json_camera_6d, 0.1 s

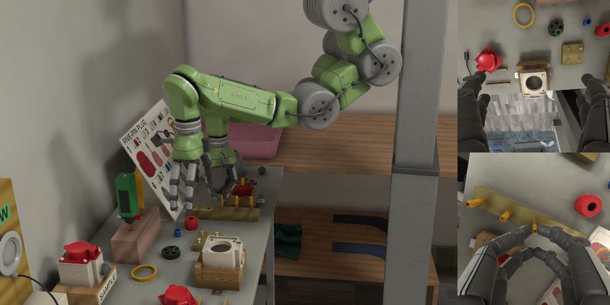R -24 116 1665, 4 93 37, -96 13 -24, 3, tips 18 -8 147, 18 12 147, -18 6 146, -18 -6 146. L -84 90 1328, 4 93 37, 29 -37 88, 126, tips 18 74 147, 18 -74 147, -18 -74 147, -18 74 147. Base. Camera 1582, -4 -93 -37
{"right": {"position": [-0.024, 0.116, 1.665], "rotation": [0.268, 0.348, -0.898, -0.963, 0.134, -0.235], "gripper": 0.003, "thumb": [0.018, -0.008, 0.147], "index": [0.018, 0.012, 0.147], "middle": [-0.018, 0.006, 0.146], "ring": [-0.018, -0.006, 0.146]}, "left": {"position": [-0.084, 0.090, 1.328], "rotation": [-0.957, -0.069, 0.280, 0.286, -0.368, 0.885], "gripper": 0.126, "thumb": [0.018, 0.074, 0.147], "index": [0.018, -0.074, 0.147], "middle": [-0.018, -0.074, 0.147], "ring": [-0.018, 0.074, 0.147]}, "base": [0.000, 0.000, 0.000]}

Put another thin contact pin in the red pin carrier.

{"right": {"position": [-0.024, 0.117, 1.665], "rotation": [0.268, 0.349, -0.898, -0.963, 0.134, -0.235], "gripper": 0.000, "thumb": [0.018, 0.001, 0.143], "index": [0.018, -0.001, 0.143], "middle": [-0.018, -0.002, 0.143], "ring": [-0.018, 0.001, 0.143]}, "left": {"position": [-0.084, 0.090, 1.328], "rotation": [-0.957, -0.068, 0.281, 0.286, -0.369, 0.884], "gripper": 0.126, "thumb": [0.018, 0.074, 0.147], "index": [0.018, -0.074, 0.147], "middle": [-0.018, -0.074, 0.147], "ring": [-0.018, 0.074, 0.147]}, "base": [0.000, 0.000, 0.000]}
